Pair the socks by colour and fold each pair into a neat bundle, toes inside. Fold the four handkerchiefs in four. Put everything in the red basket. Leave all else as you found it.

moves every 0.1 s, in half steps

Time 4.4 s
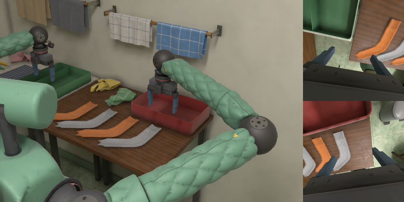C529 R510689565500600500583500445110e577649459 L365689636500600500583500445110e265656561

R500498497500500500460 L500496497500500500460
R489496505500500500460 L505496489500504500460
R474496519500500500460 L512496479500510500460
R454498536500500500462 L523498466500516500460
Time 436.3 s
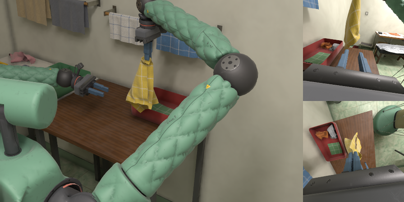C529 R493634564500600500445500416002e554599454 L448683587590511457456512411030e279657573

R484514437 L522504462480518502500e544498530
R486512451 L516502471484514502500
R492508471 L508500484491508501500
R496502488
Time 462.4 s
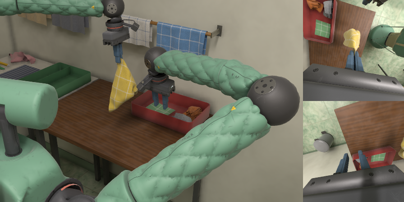C529 R508671539510598519417498555030e568599421 L465637568509600495447501415002e334582558

R497506500511472492500 L498496497
R497504500515472494500 L496496498501500502500
R494506499518472497500 L496496498
R494504499519472499500 L498496497501500502500
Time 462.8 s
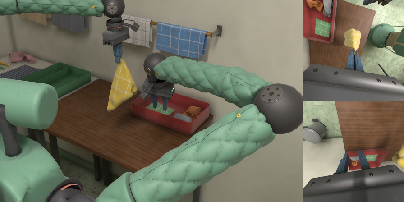C529 R507673539509594533406497535030e571602418 L465637568507600496447501415002e335581557

R496504501517474500500 L498496497501500502500
R497502500513482501500
R497500500
hold
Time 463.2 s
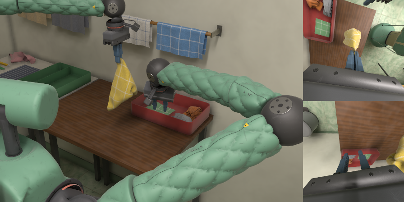C529 R507674539505591540403494525030e574608414 L465637567506600497447501415002e335581557

hold
hold
hold
L496498498
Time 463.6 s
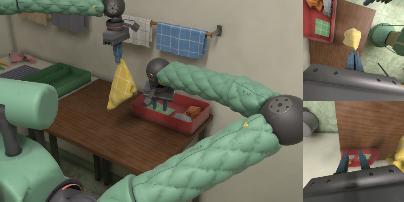C529 R507674539505591540403494525030e574607414 L465637567507600496447500415002e335581557

hold
hold
hold
hold
hold
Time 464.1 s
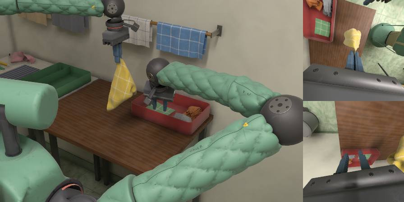C529 R507674539505591540403494525030e574607414 L465637567507600496447501415002e335581557

R496500501507490500500 L496496498
R493504500514478499500e518528487
R494506499519472499500 L498496497501500502500
R494506499520472500500 L498496497
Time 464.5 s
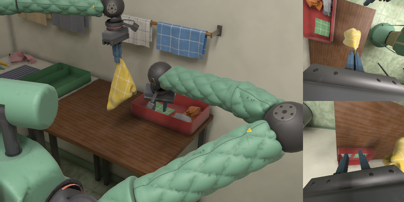C529 R506675540501589546401493515030e577611410 L464637567507600496447500415002e335581557

R493506500520472500500 L498496497501500502500
R493506500520472500500 L496498498
R493506500520472500500 L494496499501500502500
R493504500520472500500e520544480
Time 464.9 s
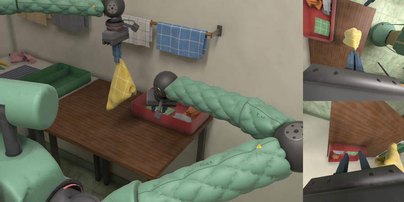C529 R505676540489580559401493491030e582621404 L464637567505600497447500415002e335581557

R490504500519472499500 L496496498501500502500
R492504499519472499500
R493506500520472500500 L496498498501500502500
R494506502518474502500 L496498498
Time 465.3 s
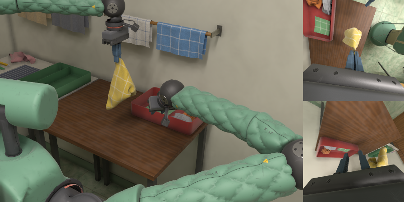C529 R504678540476572566405496470030e586630399 L464636567504600498447500415002e335580556

R491506501518472502500
R490504500520472503500e515544487 L494498499501500502500
R490504500517474507500
R488504501518474512500
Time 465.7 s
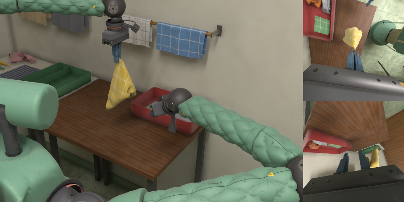C529 R502679540462562568412499452030e589638395 L463637567503600499447500415002e335580556

R488506504518474514500 L497496500501500502500
R487504507517474517500
R486504508516474515500
R485504506518474514500
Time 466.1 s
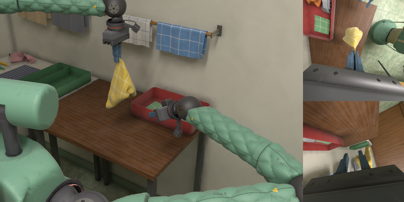C529 R500681541443549566423496436030e593652395 L464636567502600499447500415002e336579556

R483504507518474514500 L494498499501500502500
R485504506518476514500
R486504508519476516500 L499498498501500502500
R486504508516476515500
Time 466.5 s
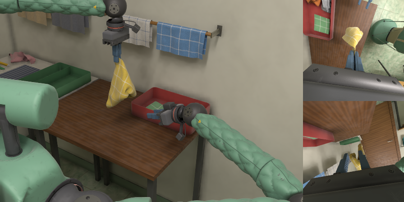C529 R498682543427534560436498423030e595670398 L463636567501600500447500415002e336579555

R487502507514478512500 L497498500
R489500505511484509500
R492498503506492505500
hold
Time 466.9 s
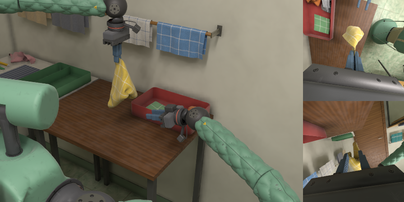C529 R496683544419525553445500417030e595682402 L464637567501600500447500415002e336579555

hold
hold
hold
hold
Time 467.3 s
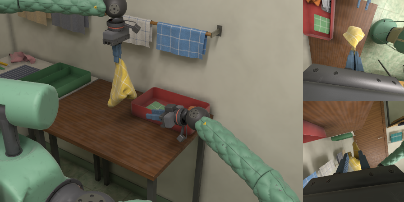C529 R496683544419524553445500416030e595682402 L464636567501600500447500415002e336579555

hold
hold
L496498501
hold
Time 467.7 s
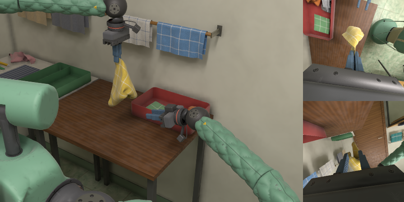C529 R496683544419524553445500416030e595682402 L463637567501600500447500415002e336579555

R496498501
hold
hold
hold
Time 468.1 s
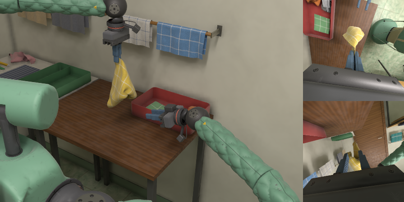C529 R496683545419524553445500416030e595682402 L463637567501600500447500415002e336579555

hold
hold
hold
L494500505501506502500
L491504511501514502500
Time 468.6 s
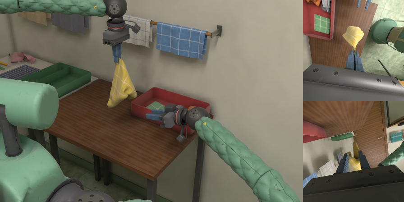C529 R496683544419524553445500416030e595682402 L463637567500600500445500416002e336579556

L490508520500522500500
L490512527500530500500
L488514528500534500500
L488514528502534499500
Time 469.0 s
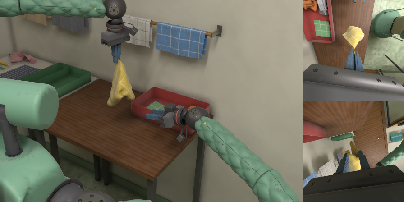C529 R496683545419524553445500416030e595682402 L462640573500600500430500429002e335584560

L487512527502534499500
L488512528500534500500
L488512528500534500500
L488514528500534500500e505528524
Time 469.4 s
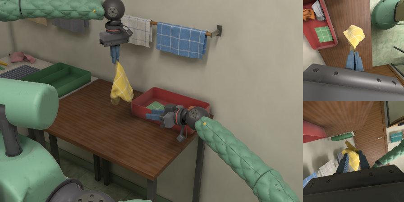C529 R496683544419524553445500416030e595682402 L460643578500600500415500448002e333590565

L489514525500532500500e504526522
L489514525500534500500e505528524
L490514527500534500500
L490516527500534500500
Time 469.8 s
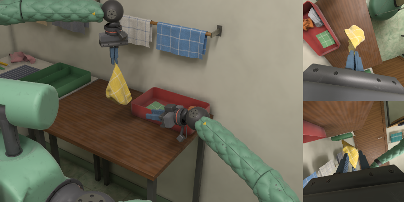C529 R496683544419524553445500416030e595682402 L458646584500600500405500470002e332595569

L490514527502532499500
L489516525502534499500
L489514525500534500500
L489516525500532500500
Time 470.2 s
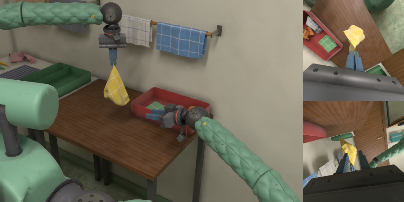C529 R496683545419524553445500416030e595682402 L457650590500600500400500494002e331601573

L492514526500534500500
L492516526500534500500e508522519
L492516526500534500500
L490514524502532499500
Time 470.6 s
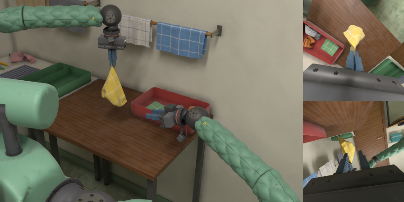C529 R496683545419524553445500416030e595682402 L455653595500600500402500518002e330605576

L492516526503534500500
L491514529501534502500
L493514527501534502500
L491516529501534502500
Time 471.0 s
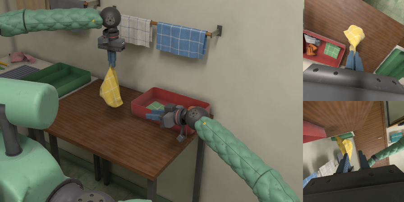C529 R496683545419524553445500416030e595682402 L454657601500600501409499541002e329610579

L491514529503534500500
L491514529502532499500e509520513
L492514530500532500500
L492514530501534502500
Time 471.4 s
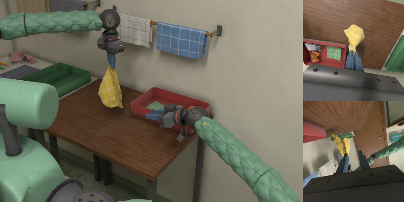C529 R496683545419524553445500416030e595682402 L453661608500600502421499562002e329614581

L494514529503534500500
L494514529503534500500
L493514527501532502500
L493516525501530502500
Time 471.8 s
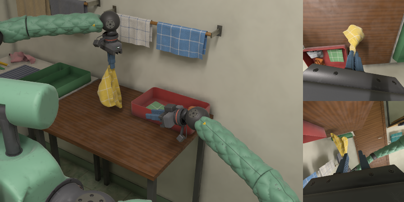C529 R496683545419524553445500416030e595682402 L451664614499600503438497579002e329618583

L493510515500520500500
hold
L499496498502502499500
hold
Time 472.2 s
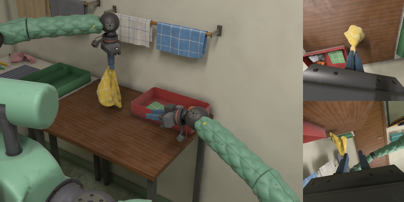C529 R496683545419524553445500416030e595682402 L451666616500600503446497584002e328620584

hold
hold
hold
hold
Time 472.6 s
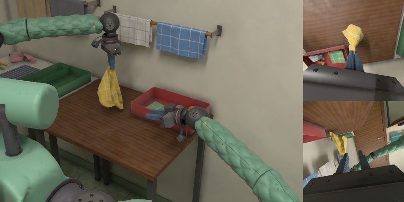C529 R496683545419524553445500416030e595682402 L451666616500600504446497584002e328620584

hold
hold
hold
hold
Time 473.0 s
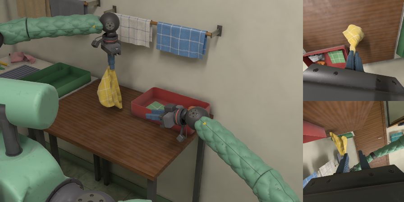C529 R496683545419524553445500416030e595682402 L451666616500600504446497584002e328620584

L497506510500514500500
L496514518501528502500e514512509
L494520522501534502500
L492518520501534502500
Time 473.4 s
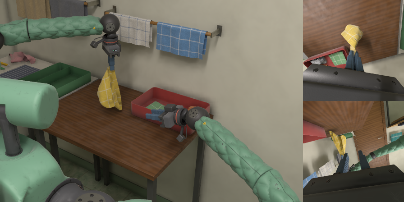C529 R496683545419524553445500416030e595682402 L451668619499600504457496590002e328622585

L493520517501532502500
L493520515503534500500
L494522512503534500500
L491524509503534500500
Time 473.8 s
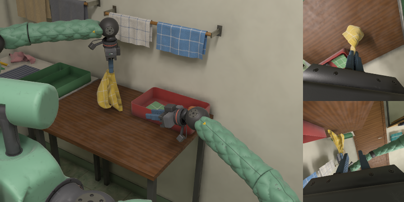C529 R496683545419524553445500416030e595682402 L449673623500600505483495598002e327626586

L492526506504532499500
L491528501509530499500e496516505
L489532498513530498500
L486534491516528495500
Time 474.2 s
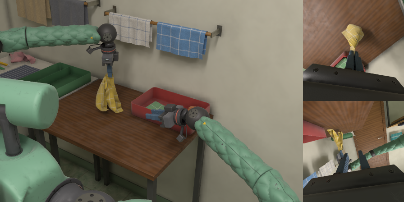C529 R496683545419524553445500416030e595682402 L448680624502599511505489599002e323629587

L485540486516528495500
L483544483516528495500
L482548478516528495500
L480548475516528495500
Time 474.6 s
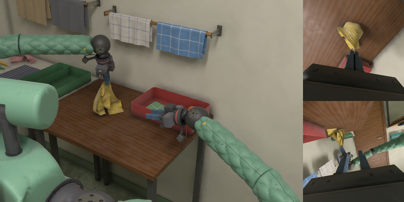C529 R496683545419524553445500416030e595682402 L445689621509597522524476594002e315635586

L478548474518530497500e465528496
L480546472519528496500e466526495
L480544472518524494500e466528495
L483542473517520493500
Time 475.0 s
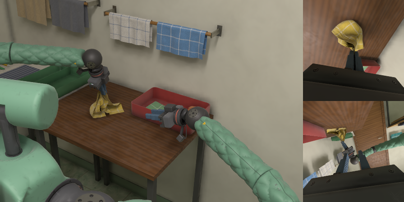C529 R496683545419524553445500416030e595682402 L441700616517593532541464584002e306641584

L483542473520514490500
L482542471523508488500
L482542468522504486500
L481540467522502486500
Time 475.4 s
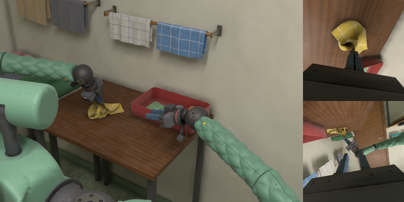C529 R496683545419524553445500416030e595682402 L437709610527586545543448574002e297648582

L479538468522502486500
L479536468522504486500e471534491
L481530470522504486500e476528490
L482526468521504488500e477528492
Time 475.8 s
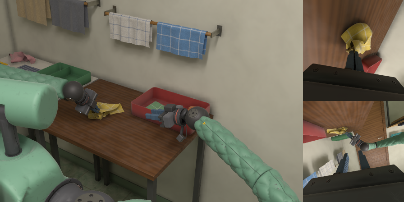C529 R496683545419524553445500416030e595683402 L433717604536574557539433563002e289655579

L483522470517502490500e482534496
L486518473513500491500e490524497
L485516476511500492500e490522497
L486512478511500495500
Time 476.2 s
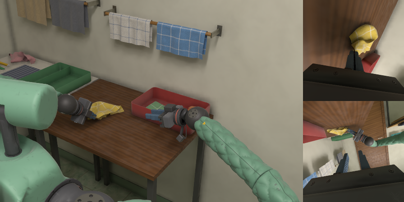C529 R496683545419524553445500416030e595683402 L430722598541565564535424555002e285660577

L489508481509500496500
L492506486
L496500491503500498500
hold
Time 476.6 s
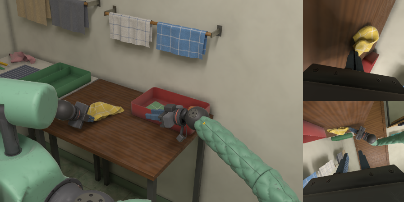C529 R496683545419524553445500416030e595682402 L428723596542562567533421552002e283663577

L499498498
hold
hold
L502496499500500500513
L500494500
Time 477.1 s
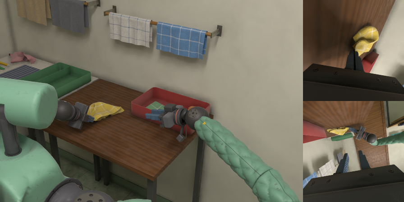C529 R496683545419524553445500416030e595682402 L428723596542561567532421552002e283663577

L501492502
hold
L502494499
L502494499
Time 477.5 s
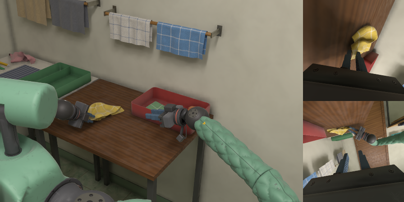C529 R496683545419524553445500416030e595682402 L428723596542561567532421552015e283663577

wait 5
L500496497
hold
hold
hold
L501500502
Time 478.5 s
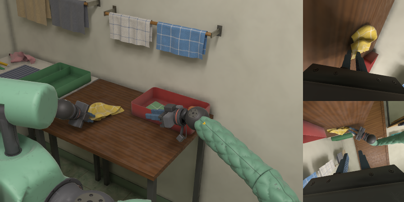C529 R496683545419524553445500416030e595682402 L429722596542561567532421552015e283663577

L502504503
L504504505
L505500504
L506496505
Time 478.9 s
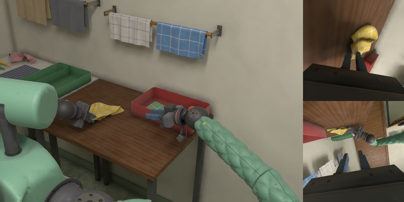C529 R496683545419524553445500416030e595682402 L430723598542561567533421552015e284663577

L505496506
L504496505
hold
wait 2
L499498498500500500494
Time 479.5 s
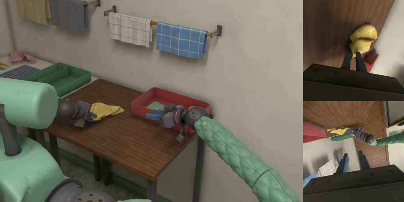C529 R496683545419524553445500416030e595682402 L430723599542561567533421552015e285663578

hold
L498500497
L498500497500500500497
hold
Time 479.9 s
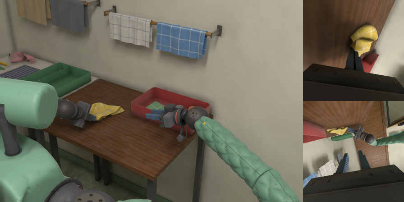C529 R496683545419524553445500416030e595682402 L430724599542561567533421552002e285663578

L499498496500500500497
hold
hold
L500496500500500500504
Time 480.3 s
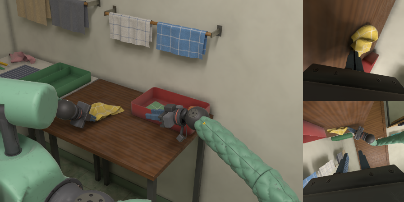C529 R496683545419524553445500416030e595682402 L430724598542561567533421552002e285663578

hold
hold
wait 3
L503488500497500502500
L505478504492500506500
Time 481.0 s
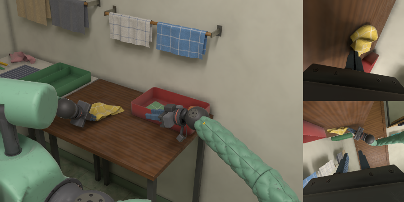C529 R496683545419524553445500416030e595682402 L430723599542563566533422553002e285663578

L507462507487500509500
L510454507482500513500e523458508
L510446507479500512500e529448506
L512444506479500512500e530452508
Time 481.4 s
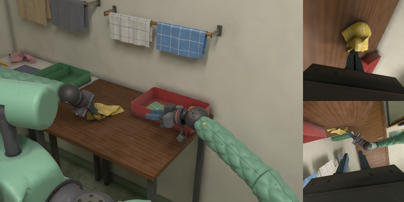C529 R496683545419524553445500416030e595683402 L432715601537572558539431561002e288655578

L511440505479498512500
L511440502478498514500
L513434501478496514500
L513434501479496512500
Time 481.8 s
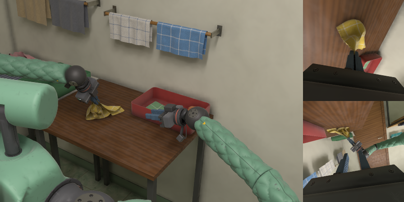C529 R496683545419524553445500416030e595683402 L435701602528585545544447573002e293646579

L514430499479496512500e544452510
L513432498479496512500e546452509
L515428494479496512500e549454509
L514430492479496512500e551460510
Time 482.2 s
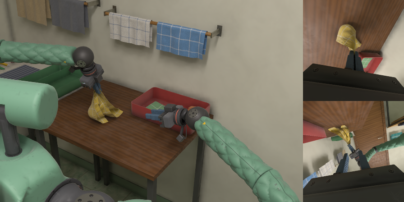C529 R496683545419524553445500416030e595682402 L438687601519593532545463581002e300637580

L515432489479496512500e551460510
L515432487481494511500e550462508
L516432481484494509500e546464506
L515434477487494507500e544466503
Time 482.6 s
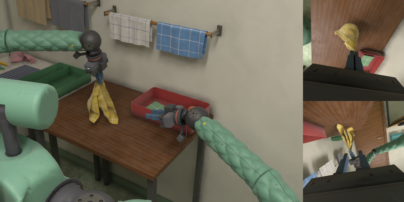C529 R496683545419524553445500416030e595683402 L441674598511597520544477587002e308629581

L517430473489494505500e543464501
L519432469489494505500e546464502
L520436466489494505500e546464502
L522436462489494505500e547464500
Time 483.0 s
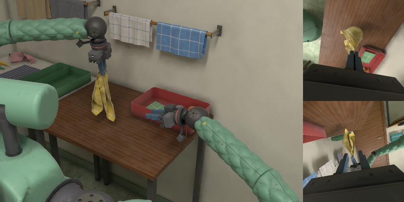C529 R496683545419524553445500416030e595682402 L445662593507599514542484589002e315621580

L522438462489494505500e546466499
L522444462489494505500
L520448463491494504500
L520454463492494503500
